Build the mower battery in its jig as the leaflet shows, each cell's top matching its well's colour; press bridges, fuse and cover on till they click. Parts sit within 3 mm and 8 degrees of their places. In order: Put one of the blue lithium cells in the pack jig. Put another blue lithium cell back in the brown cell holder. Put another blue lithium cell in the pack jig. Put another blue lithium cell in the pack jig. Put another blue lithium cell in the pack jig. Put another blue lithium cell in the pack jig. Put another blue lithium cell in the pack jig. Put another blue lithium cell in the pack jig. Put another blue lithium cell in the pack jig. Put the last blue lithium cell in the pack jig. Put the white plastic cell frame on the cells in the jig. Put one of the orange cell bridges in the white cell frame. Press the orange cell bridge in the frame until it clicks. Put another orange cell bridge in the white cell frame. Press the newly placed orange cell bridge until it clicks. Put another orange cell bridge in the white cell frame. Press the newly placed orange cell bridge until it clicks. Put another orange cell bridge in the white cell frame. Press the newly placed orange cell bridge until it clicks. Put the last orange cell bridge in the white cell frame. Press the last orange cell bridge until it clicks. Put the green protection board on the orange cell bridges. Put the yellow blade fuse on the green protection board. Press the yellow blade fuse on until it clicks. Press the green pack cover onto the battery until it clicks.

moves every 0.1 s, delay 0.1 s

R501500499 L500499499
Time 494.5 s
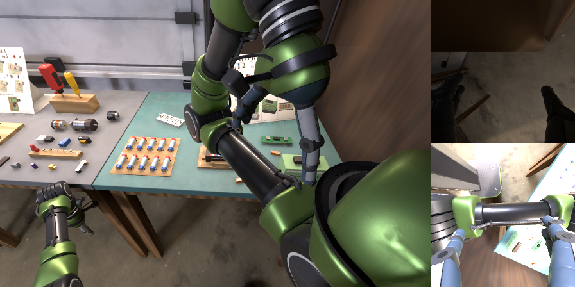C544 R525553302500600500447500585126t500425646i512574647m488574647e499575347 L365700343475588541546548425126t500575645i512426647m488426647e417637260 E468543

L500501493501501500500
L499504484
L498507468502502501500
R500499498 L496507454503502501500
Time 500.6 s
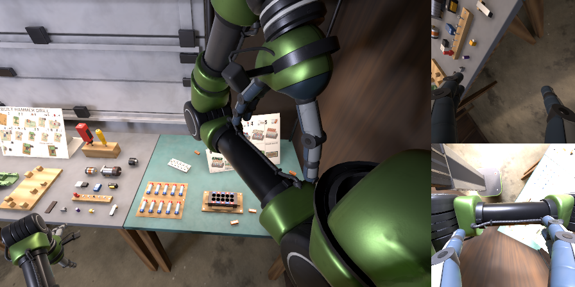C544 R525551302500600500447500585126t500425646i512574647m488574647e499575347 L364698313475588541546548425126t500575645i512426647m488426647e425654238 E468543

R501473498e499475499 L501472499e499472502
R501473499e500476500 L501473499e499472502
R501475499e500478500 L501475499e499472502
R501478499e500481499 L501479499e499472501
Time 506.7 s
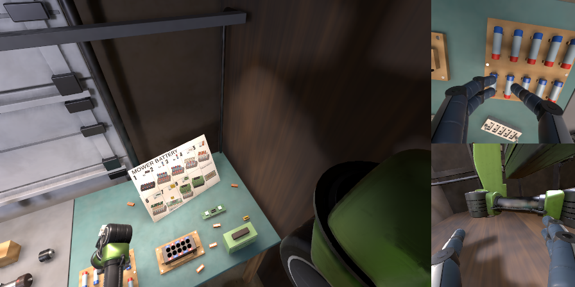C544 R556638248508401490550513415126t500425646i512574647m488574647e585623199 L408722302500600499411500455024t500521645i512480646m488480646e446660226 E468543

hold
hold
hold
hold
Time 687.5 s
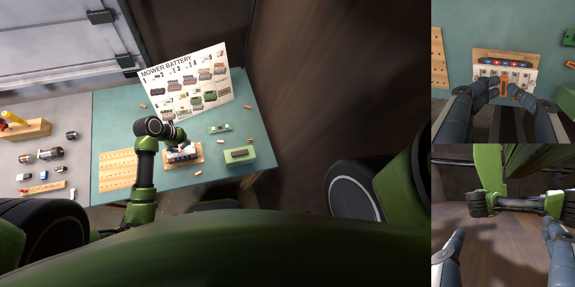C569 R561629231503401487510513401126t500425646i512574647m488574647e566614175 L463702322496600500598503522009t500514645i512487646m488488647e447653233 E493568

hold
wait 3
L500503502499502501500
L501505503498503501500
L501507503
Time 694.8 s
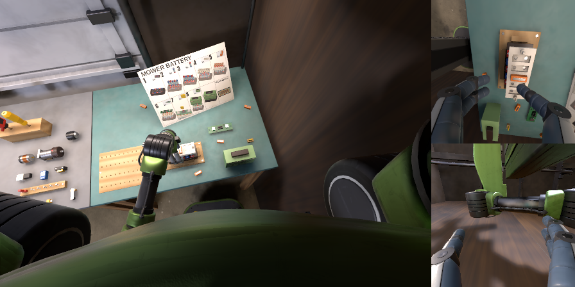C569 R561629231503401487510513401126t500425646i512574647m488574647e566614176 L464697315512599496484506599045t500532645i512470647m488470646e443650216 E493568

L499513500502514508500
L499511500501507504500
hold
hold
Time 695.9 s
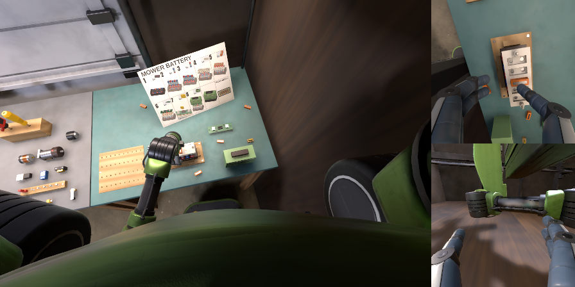C569 R561629231503401487510513401126t500425646i512574647m488574647e566614176 L463701314500600498504502600045t500532645i512470647m488470646e442650215 E493568

L500509500
L500509501
L500509500
L500509500
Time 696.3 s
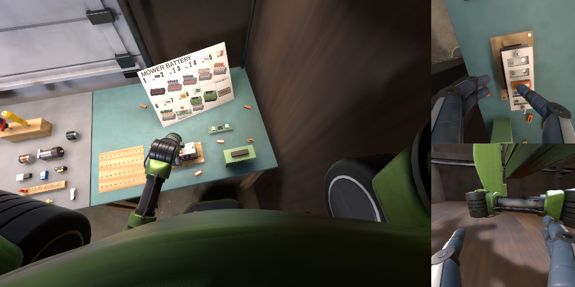C569 R561629231503401487510513401126t500425646i512574647m488574647e566614176 L463704315500600498504502600044t500531645i512470647m488470646e442650215 E493568

L500510499
L500511499t500501501
L500512499t500502502
hold
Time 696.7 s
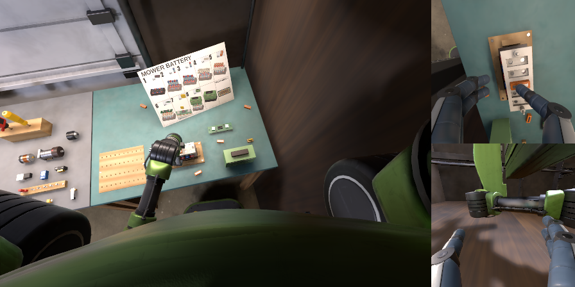C569 R561629232503401487510513401126t500425646i512574647m488574647e566614176 L463705315500600500504500600043t500530644i512470647m488470646e441650215 E493568

hold
Lt500505503
hold
Lt500506503
Lt500507503
hold
Lt500508503
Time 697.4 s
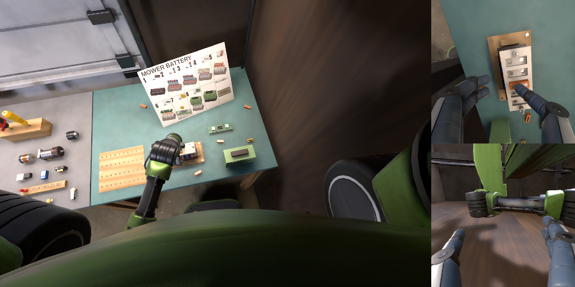C569 R561629232503401487510513401126t500425646i512574647m488574647e566614176 L463705316500600501504499600042t500529645i512470647m488470646e441649215 E493568

L499506498t500508502
L499497498t500509502
L501490500496497498500
L505487504497492494500
L510488509497484488500t500499499
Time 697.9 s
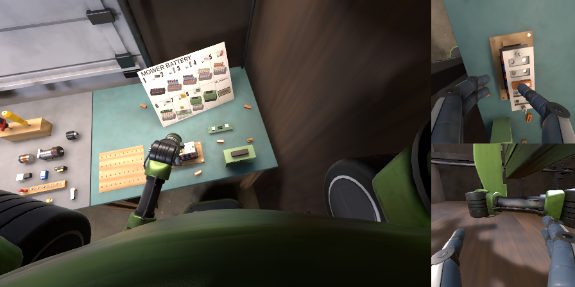C569 R561629232503401487510513401126t500425646i512574647m488574647e566614176 L463703315501600499503501600049t500535647i512470647m488470646e441649214 E493568

L516492514497477482500t500495499
L521497519497471477500
L526500523496467474500t500497499
L529503526495466472500
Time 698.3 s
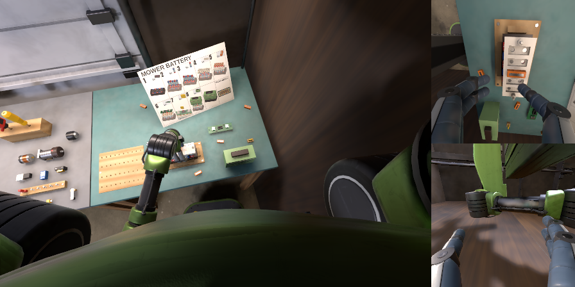C569 R561629231503401487510513401126t500425646i512574647m488574647e566614176 L469700319523597499476507597046t500533646i512470647m488470646e444651220 E493568

L531506527493466471500
L532509527492467471500
L533510527491467472500
L532511526490467472500
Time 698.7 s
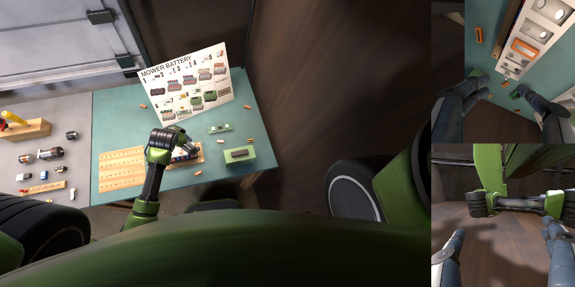C569 R561629231503401487510513401126t500425646i512574647m488574647e566614175 L479702327550586505449525582045t500532646i512470647m488470646e445652225 E493568

L531510526489467473500
L529510525488467473500
L527509524487466474500
L525509524486466475500
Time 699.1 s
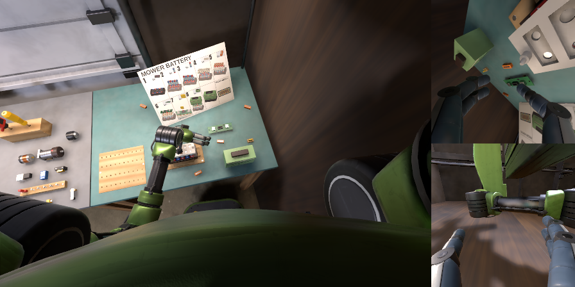C569 R561629231503401487510513401126t500425646i512574647m488574647e566614175 L491705336571568519434553554045t500532646i512470647m488470646e446653232 E493568

L523509524485466475500
L523509525484466476500
L523509524483466476500
L522509524482466477500
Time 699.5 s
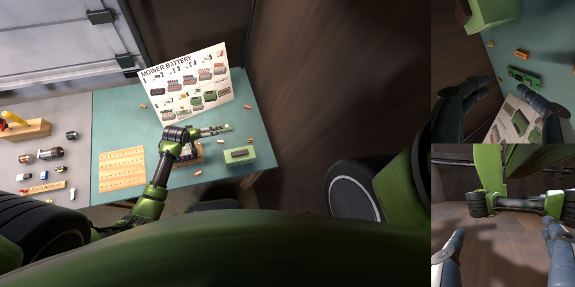C569 R561629231503401487510513401126t500425646i512574647m488574647e566614175 L500708345577551539440578516045t500532646i512470647m488470646e447653238 E493568

L522509524482467477500
L521509524481466478500
L521509524480466479500
L520508523480466479500
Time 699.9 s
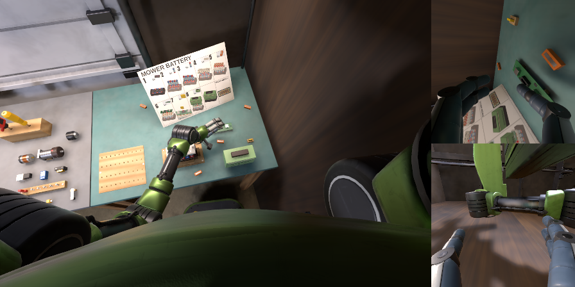C569 R561629231503401487510513401126t500425646i512574647m488574647e566614175 L507710354570541559464591479045t500532646i512470647m488470646e449653244 E493568

L519507523479466480500
L518506521479466481500
L517505521478466481500
L517505520478467481500
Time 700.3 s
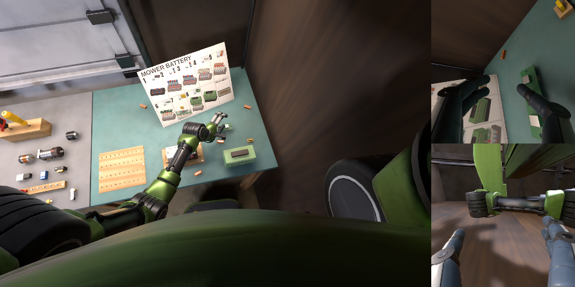C569 R561629231503401487510513401126t500425646i512574647m488574647e566614175 L513713362552543574501586450045t500532646i512470647m488470646e453651253 E493568

L517504519477467482500
L517504517477467483500
L516503515476466483500
L515503513476466483500
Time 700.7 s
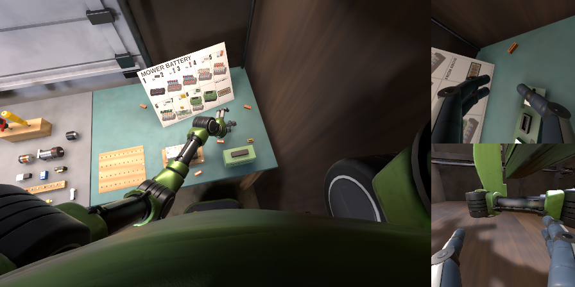C569 R561629231503401487510513401126t500425646i512574647m488574647e566614175 L519715369532554578541567437045t500532646i512470647m488470646e458649262 E493568

L514501512476467484500
L513500510476468485500
L512499509477469485500
L510498506479473487500
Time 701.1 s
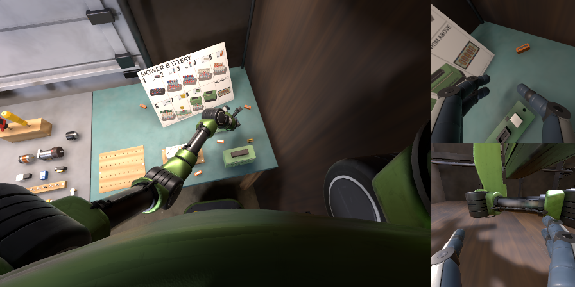C569 R561629231503401487510513401126t500425646i512574647m488574647e566614175 L524716373514570570575539446045t500532646i512470647m488470646e464645271 E493568

L508498504483479490500
L506498502489486493500
hold
hold
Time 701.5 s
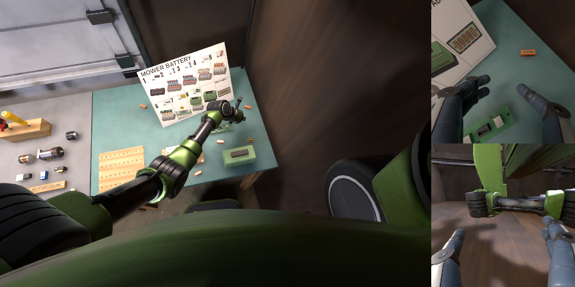C569 R561629231503401488510513401126t500425646i512574647m488574647e566614175 L527716375507583556591518463045t500532646i512470647m488470646e468642277 E493568

hold
L499499500500500500500
L499499500
hold
B501500499
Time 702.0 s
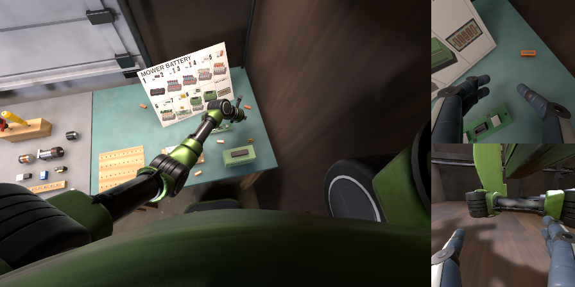C569 R561629231503401487510513401126t500425646i512574647m488574647e566614175 L527716375506584555592516465045t500532646i512470647m488470646e468641278 E493568

B509502491
B522504476
B536506462
B544507455
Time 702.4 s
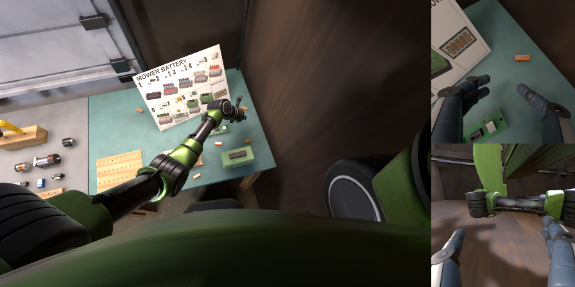C569 R561629232504401487510513401126t500425646i512574647m488574647e566614178 L527715376506583555592517465045t500532646i512470647m488470646e467641278 E493568

B545507455
B537506462
B524504475
hold
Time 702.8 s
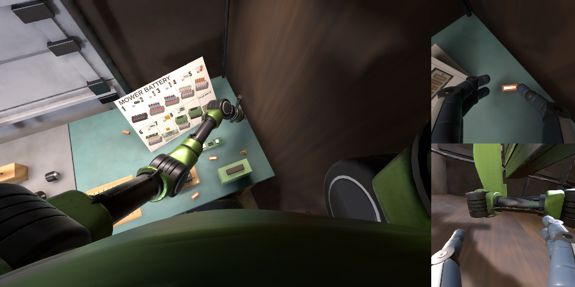C570 R561629230503401488510512401126t500425646i512574647m488574647e568614171 L528717373507584554592516465045t500532646i512470647m488470646e470641272 E493568

hold
hold
hold
hold
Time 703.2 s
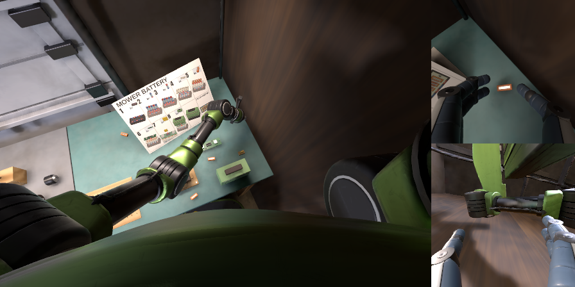C569 R561629231504401487510513401126t500425646i512574647m488574647e565613177 L527715375506583555592517465045t500532646i512470647m488470646e467642279 E493568

hold
hold
hold
hold
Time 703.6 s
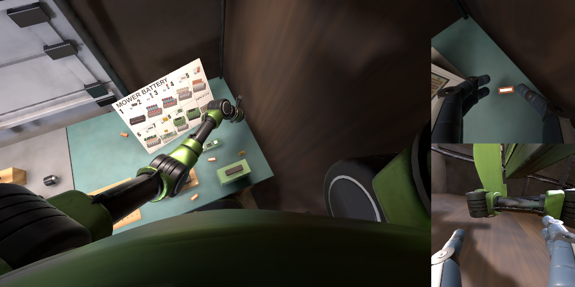C569 R561629231503401488510513401126t500425646i512574647m488574647e566614174 L527716374506584554592516465045t500532646i512470647m488470646e469641276 E493568

hold
hold
hold
L498505501
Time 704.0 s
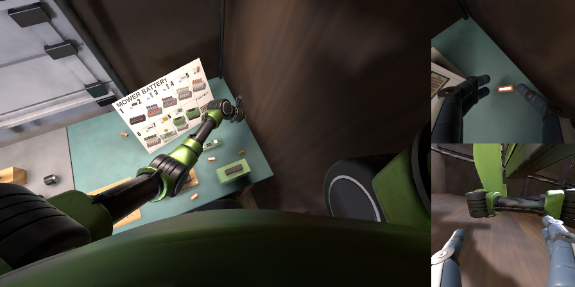C569 R561629231503401487510513401126t500425646i512574647m488574647e566614176 L527716375506583555592516465045t500532646i512470647m488470646e468641278 E493568

L497510502
L497513502
L497513501
L498509500
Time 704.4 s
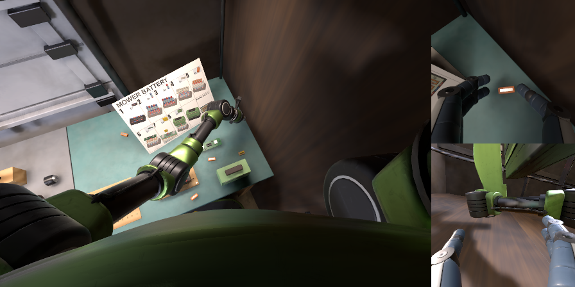C569 R561629231503401488510513401126t500425646i512574647m488574647e566614175 L526719375506584555592516465045t500532646i512470647m488470646e469641279 E493568

hold
hold
L499500499
hold
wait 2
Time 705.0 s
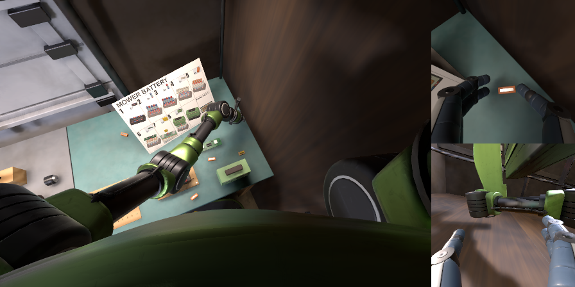C569 R561629231503401487510513401126t500425646i512574647m488574647e566614175 L526721375506584555592516465045t500532646i512470647m488470646e469640280 E493568

hold
hold
hold
L499499499
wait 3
L502502499
L504506498500501500500
L504510498
L502513499
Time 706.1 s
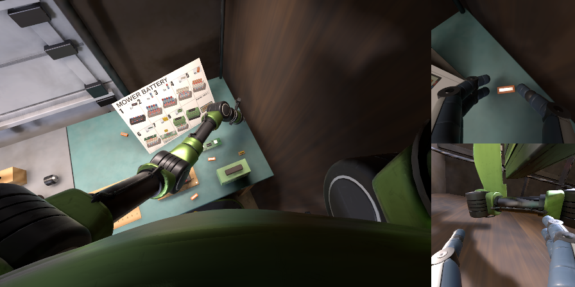C569 R561629231503401487510513401126t500425646i512574647m488574647e566614175 L527722375506583555592516465045t500532646i512470647m488470646e470640280 E493568

L500513499
L500511499
hold
L499503499
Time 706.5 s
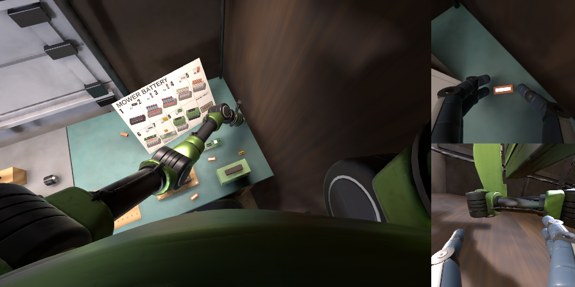C569 R561629231503401487510513401126t500425646i512574647m488574647e566614175 L527726375507583555592516464045t500532646i512470647m488470646e471638283 E493568

hold
hold
hold
Lt500493500m500504501
Lt500495501m500506500
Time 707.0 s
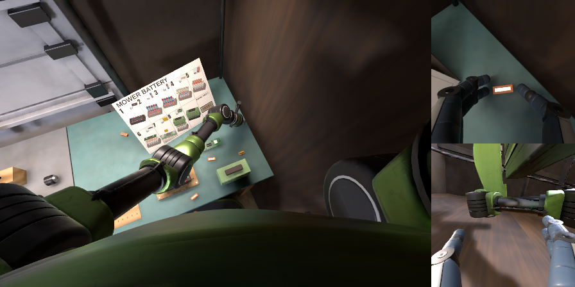C569 R561629231503401487510513401126t500425646i512574647m488574647e566614175 L527727375507584555592516464045t500532646i512470647m488470646e471637283 E493568

Lt500494501m500507499
Lt500494500m500508498
Lt500492500m500507499
Lt500492499m500507499
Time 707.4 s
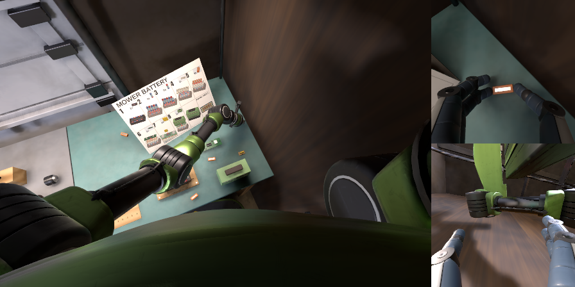C569 R561629231503401487510513401126t500425646i512574647m488574647e566614175 L527727375507584555592516464035t500525646i512470647m488476646e471637283 E493568

Lt500491499
Lt500491498m500508498
Lt500492498
Lt500493498m500509497
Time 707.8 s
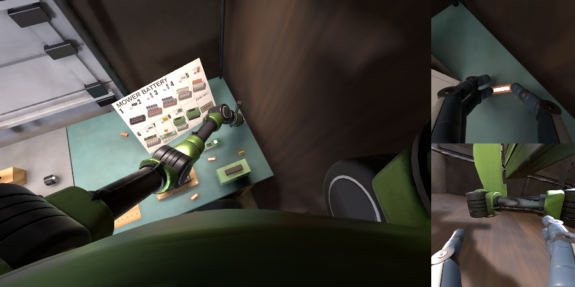C569 R561629231503401487510513401126t500425646i512574647m488574647e566614175 L527727375507584555592516464032t500522647i512470647m488476646e471637283 E493568

Lt500494498m500510497
hold
hold
L499492499500502500500
L499486498501505501500
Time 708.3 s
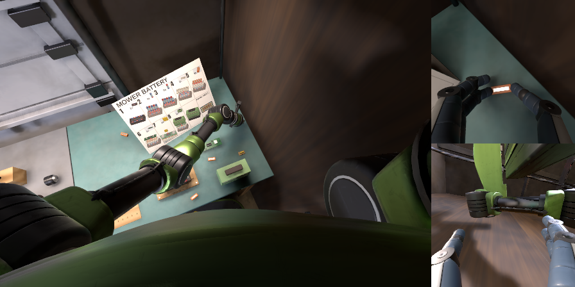C569 R561629231503401487510513401126t500425646i512574647m488574647e566614175 L527727375507584555592516464031t500521646i512470647m488475646e471637283 E493568

L499484495505514505500
L498488491509523508500t500496499
L498491486512532511500
L497492482513536512500
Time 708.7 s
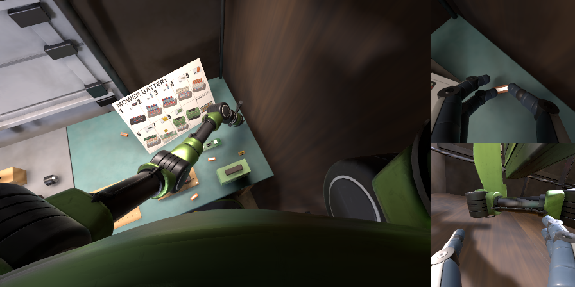C569 R561629231503401487510513401126t500425646i512574647m488574647e566614175 L527722374510581557585522453021t500516645i512470647m488484644e469640279 E493568

L497494485509528510500
L498497491
hold
hold
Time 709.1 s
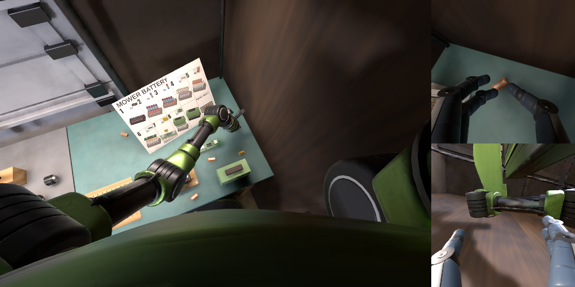C569 R561629231503401487510513401126t500425646i512574647m488574647e566614175 L527720369521576561562538431020t500515645i512470647m488485644e466643275 E493568

hold
L499500502497496499500t500506501i500507500m500493503
L499500505494491497500t500517501i500499500m500485503
L498500509490484496500i500499500
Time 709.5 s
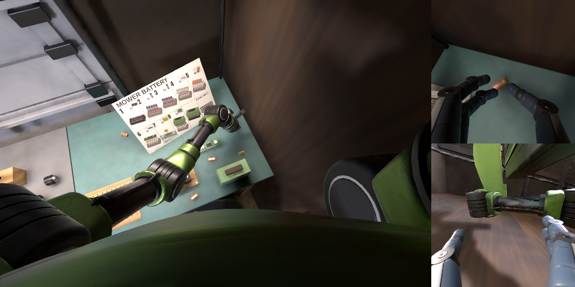C569 R561629231503401487510513401126t500425646i512574647m488574647e566614175 L527721369521577561562537431021t500515645i512471647m488484644e466643275 E493568

L498500512487479495500m500490501
L498500513485476494500
L498499513485476494500
L499499511487480494500
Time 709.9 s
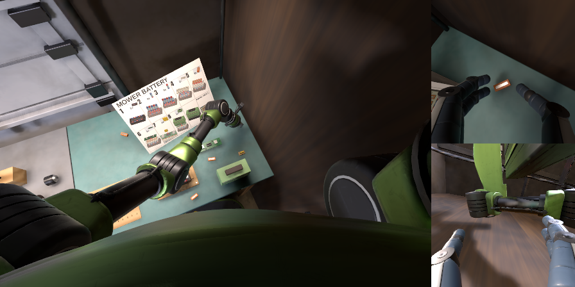C569 R561629231503401487510513401126t500425646i512574647m488574647e566614175 L526721373513584553578525442044t500531646i512470647m488470647e469639281 E493568

L499499508491485496500
L499499504495491497500
hold
hold
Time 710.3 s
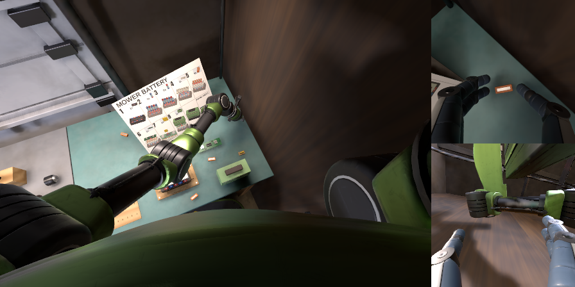C569 R561629231503401488510513401126t500425646i512574647m488574647e566614175 L526721375508589544589514456044t500531646i512470647m488470647e471635286 E493568

hold
L499499499500500500500
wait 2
L499505499500499500500
L499511499500498500500
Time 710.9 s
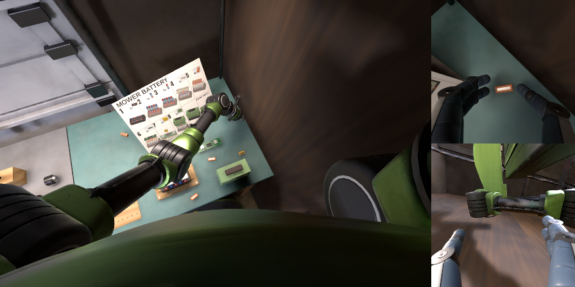C569 R561629231503401487510513401126t500425646i512574647m488574647e566614175 L526721375508589544589513457044t500531646i512470647m488470647e471635287 E493568

L500515499
L500514499
L499512499
L499508499
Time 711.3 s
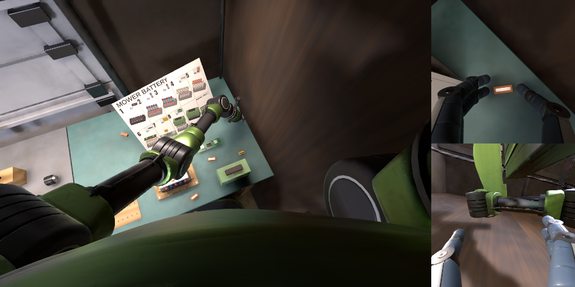C569 R561629231503401487510513401126t500425646i512574647m488574647e566614175 L526725375507590544590513459044t500531646i512470647m488470647e472633289 E493568

L499505499
L499502499
hold
L498502499499499501500t500501500
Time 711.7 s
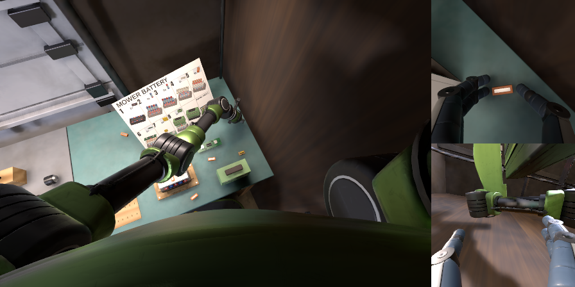C569 R561629231503401487510513401126t500425646i512574647m488574647e566614175 L526727376507589544590513459044t500531645i512470647m488470647e473632291 E493568

hold
hold
hold
Lm500503501
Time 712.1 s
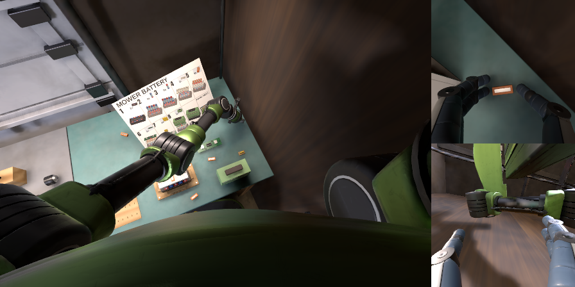C569 R561629231503401487510513401126t500425646i512574647m488574647e566614175 L526727376506590544591513460044t500531645i512470647m488470647e473631291 E493568

Lt500494501m500508499
Lt500497502
Lt500497502m500508498
Lm500507498
Lm500507499
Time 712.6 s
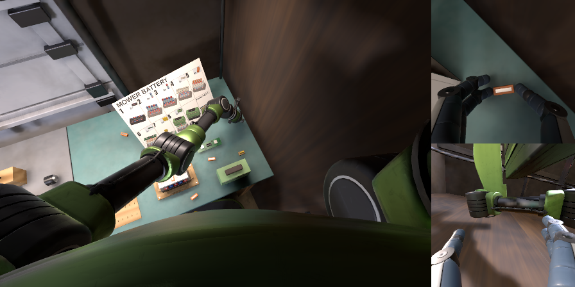C569 R561629231503401487510513401126t500425646i512574647m488574647e566614176 L526727376507590544591513460038t500529647i512470647m488477646e473632292 E493568

Lm500506499
Lm500506499
Lm500506498
hold
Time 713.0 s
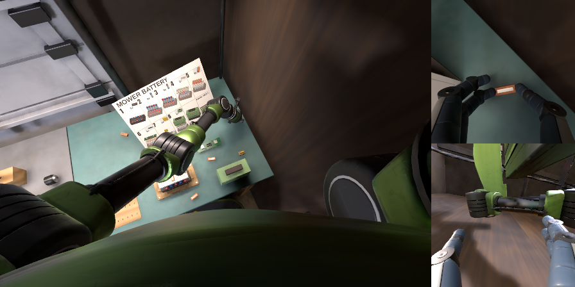C569 R561629231503401487510513401126t500425646i512574647m488574647e566614176 L526727376507590544591513459036t500529647i512470647m488481645e473632292 E493568

Lm500505499
hold
Lm500504499
hold
L499503499500500500500
L498502499500500498500
L498501500499500496500
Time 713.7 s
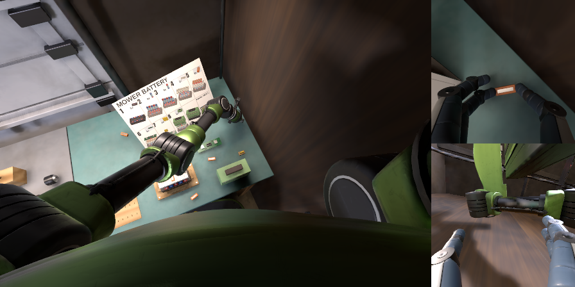C569 R561629231503401487510513401126t500425646i512574647m488574647e566614176 L526727376507590544591513459036t500529647i512470647m488481645e473632292 E493568

L498501500499500496500
L499500500499500497500
hold
Lt500497500
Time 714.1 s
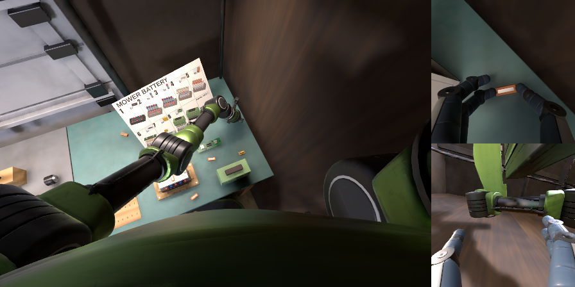C569 R561629231503401487510513401126t500425646i512574647m488574647e566614175 L526727376511590543591508459037t500530648i512470647m488482645e472632291 E493568

Lt500497501
hold
hold
hold
